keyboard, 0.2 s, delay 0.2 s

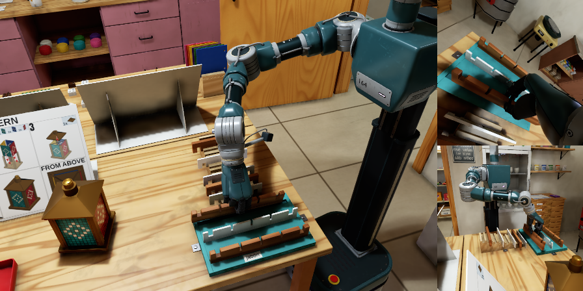R 38 779 672, -8 98 17, 24 18 -95, 6, tips 14 37 124, 24 57 125, 6 58 126, -10 43 56, -22 42 51. Base. Camera 849, -2 64 76, 100 3 0

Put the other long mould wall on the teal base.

> d6 f2 x6
